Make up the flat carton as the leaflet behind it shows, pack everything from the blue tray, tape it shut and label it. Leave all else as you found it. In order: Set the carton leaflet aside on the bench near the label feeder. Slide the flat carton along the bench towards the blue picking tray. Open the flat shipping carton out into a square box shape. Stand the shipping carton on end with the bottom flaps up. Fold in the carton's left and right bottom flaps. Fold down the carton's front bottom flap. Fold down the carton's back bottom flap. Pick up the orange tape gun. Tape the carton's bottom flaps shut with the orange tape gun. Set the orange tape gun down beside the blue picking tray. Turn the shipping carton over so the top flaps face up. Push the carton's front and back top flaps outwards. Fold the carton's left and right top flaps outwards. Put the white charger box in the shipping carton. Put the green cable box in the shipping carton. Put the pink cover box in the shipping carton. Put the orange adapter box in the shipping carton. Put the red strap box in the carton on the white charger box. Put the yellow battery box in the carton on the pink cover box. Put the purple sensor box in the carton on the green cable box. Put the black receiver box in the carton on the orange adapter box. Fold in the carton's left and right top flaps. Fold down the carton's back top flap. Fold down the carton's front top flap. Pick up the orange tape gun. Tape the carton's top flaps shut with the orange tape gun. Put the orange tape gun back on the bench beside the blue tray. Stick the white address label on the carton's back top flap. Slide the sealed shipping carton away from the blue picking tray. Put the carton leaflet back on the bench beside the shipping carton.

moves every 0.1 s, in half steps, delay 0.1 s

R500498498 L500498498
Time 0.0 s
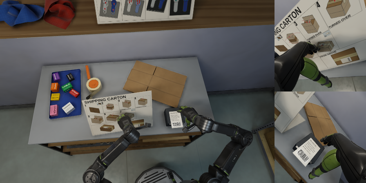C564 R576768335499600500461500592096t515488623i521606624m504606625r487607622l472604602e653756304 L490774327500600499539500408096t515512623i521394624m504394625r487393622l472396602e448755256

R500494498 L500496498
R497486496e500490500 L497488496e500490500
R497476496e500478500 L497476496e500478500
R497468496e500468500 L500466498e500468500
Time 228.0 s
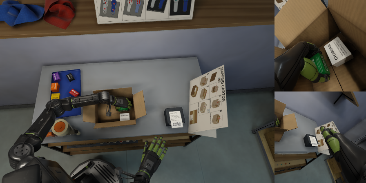C564 R519734278515595527547470583030t555604574i527644597m504654602r482645597l460622585e528722177 L480803364500600500400500490068t516497624i521414625m504414625r487414622l472416609e382751347

L498498498t500504500i500496500m500495500r500495500l500497500
Lt499508500i500489500m500488500r500488500l501490499
Lt499508500i500489500l501489498
Lt500503500i500493500l500490497
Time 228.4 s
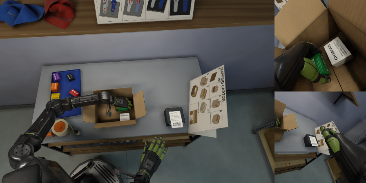C564 R519734278515595527547470583030t555604574i527644597m504654602r482645597l460622585e528722177 L480803364500600500400500490086t515505624i521404626m504404626r487404622l472407608e382751347

Lt500499500m500498500
hold
hold
L498478500
L498442500
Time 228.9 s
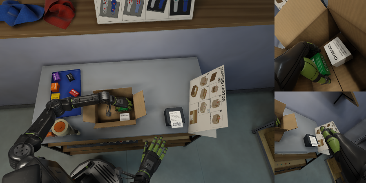C564 R519734278515595527547470583030t555604574i527644597m504654602r482645597l460622585e528722177 L480803364500600500400500490087t515504624i521402626m504402626r487402622l472402606e382750347

L496408499
L492388499e497450521
L486380500e497444521
L484378500e498446516
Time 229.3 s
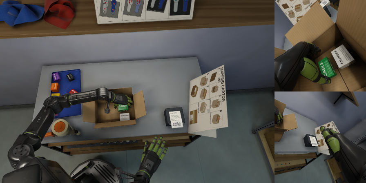C564 R519734278515595527547470583030t555604574i527644597m504654602r482645597l460622585e528722177 L479779364500600500400500490087t515504624i521402626m504402626r487402622l472402606e381740351

L470388502e488452514
L447406499498500500500e467460513
L419428499
L397446499496498501500
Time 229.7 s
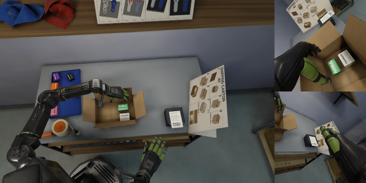C564 R519734278515595527547470583030t555604574i527644597m504654602r482645597l460622585e528722177 L471760364500600500400500490087t515504624i521402626m504402626r487402622l472402606e372732354

L382462497
L376472495496498501500
L376482497494498499500
L376490497
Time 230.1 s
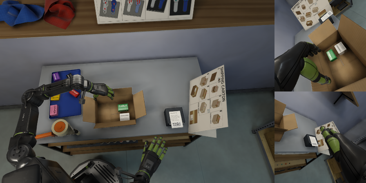C564 R518734278515595527547470583030t555604574i527644597m504654602r482645597l460622585e528722177 L446752364501600498401500488087t515504624i521402626m504402626r487402622l472402606e348729351

L376498497496500501500
L376504495494498501500
L376512495
L378520497496498501500
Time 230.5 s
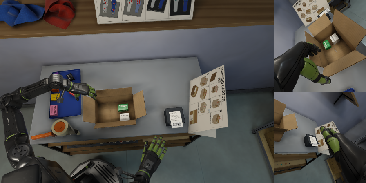C564 R518734278515595527547470583030t555604574i527644597m504654602r482645597l460622585e528722177 L419753363501600495401500487087t515504624i521402626m504402626r487402622l472402606e323722339

L380528497496498501500
L382536497496498501500e425438416
L384540496496498501500e442448419
L388546496496498501500
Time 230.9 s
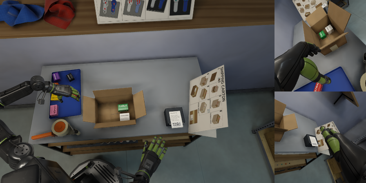C564 R518734278515595527547470583030t555604574i527644597m504654602r482645597l460622585e528722177 L393760363501600492401500486087t515504624i521402626m504402626r487402622l472402606e306709320

L391554497496498501500
L393560497
L395564497498500500500
L396566497498500500500
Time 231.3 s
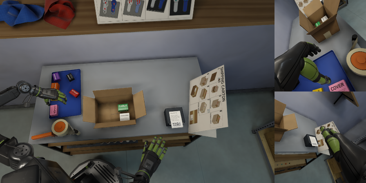C564 R518734278515595527547470583030t555604574i527644597m504654602r482645597l460622585e528722177 L366774362502599489401500484087t515504624i521402626m504402626r487402622l472402606e300703309

L421550497498500500500
L463522497
hold
hold
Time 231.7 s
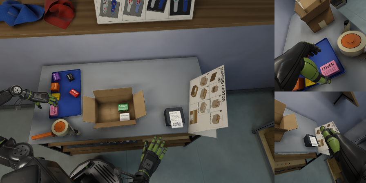C564 R518734278515595527547469583030t555604574i527644597m504654602r482645597l460622585e528722177 L355781361502599488401501484087t515504624i521402626m504402626r487402622l472402606e299704306

hold
hold
L502498498
L504498497
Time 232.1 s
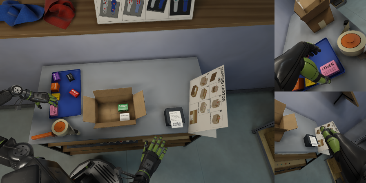C564 R518734278515595527547470583030t555604574i527644597m504654602r482645597l460622585e528722177 L356781361502599488401500484087t515504624i521402626m504402626r487402622l472402606e299704306

hold
hold
hold
L502508498t500490500i500510500m500510500r500510500l501509503
L502518498t500488500i500511500m500511500r500512500l501510503
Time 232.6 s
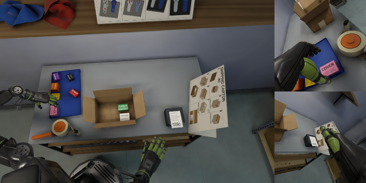C564 R518734278515595527547470583030t555604574i527644597m504654602r482645597l460622585e528722177 L356781361502599488401500484083t515502625i521404626m504404626r487404622l472404606e299704306

L500520500t500489500i500511500m500511500
L500520498t500497500i500501500m500501500l500503501
L500520498t500498500i500502500m500503500
L500520498500502500500t500497500i500502500m500501500
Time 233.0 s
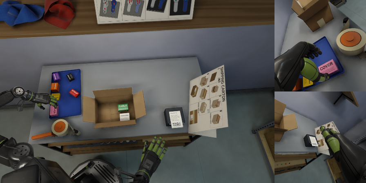C564 R518734278515595527547470583030t555604574i527644597m504654602r482645597l460622585e528722177 L356786361502599488401500484065t515493625i521413626m504412626r487414622l473412609e299705308

L500520498t500499500i500502500m500503500
L500524498t500496500i500501500
L502536498t500501500
L502550498
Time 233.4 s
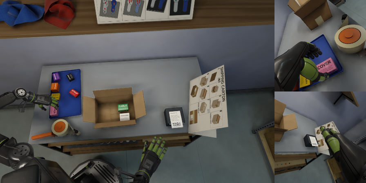C564 R518734278515595527547469583030t555604574i527644597m504654602r482645597l460622585e528722177 L356793361502599488401500485060t515490625i521415626m504415626r487414622l473412609e300707311

L500552500
L500544500
L500524498
hold
